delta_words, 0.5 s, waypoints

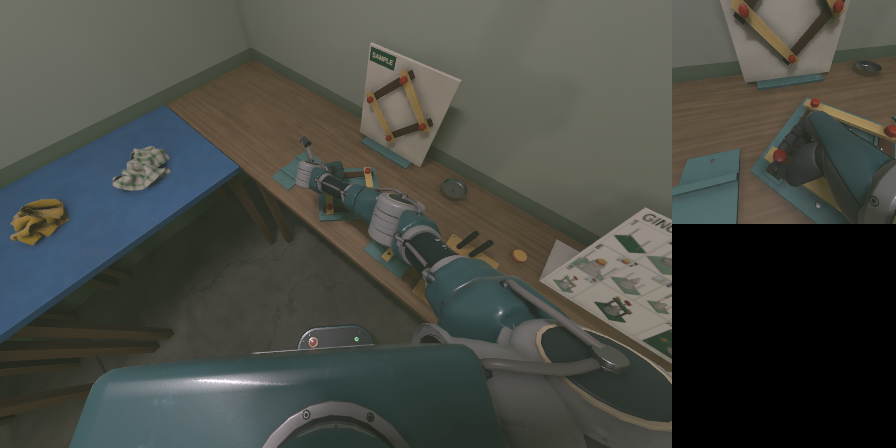R -29 678 591, -22 81 54, 95 5 32, 10, tips 16 27 125, 15 60 126, 7 44 68, -9 41 60, -21 39 54. Base. Head -4 62. Camera 728, 0 88 47, 100 0 0

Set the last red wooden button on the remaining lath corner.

R right 0 open 7t500493500i500508500m500500501r500500501l500500501 B500500500
